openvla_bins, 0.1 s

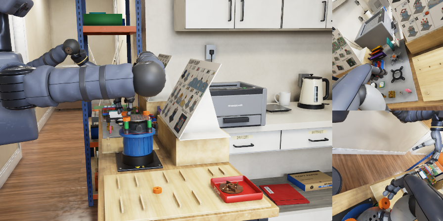R -157 3 1248, -1 97 23, -73 -16 67, 30, tips 16 24 124, 24 70 125, 7 70 126, -10 40 66, -21 39 60. L -318 -99 1526, 1 98 20, -85 12 -52, 96, tips 15 12 123, 21 -106 124, 4 -106 125, -13 -107 122, -28 -104 102. Base. Camera 446, -1 -98 -20

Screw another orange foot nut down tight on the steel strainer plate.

128 128 128 128 85 120 80 128 128 128 128 128 128 128 128 128 128 128 128 128 128 128 128 128 128 128 128 128 255 128 128 128 128 128 128 128 128 128 128 128 128 128 128 128 128 128 128
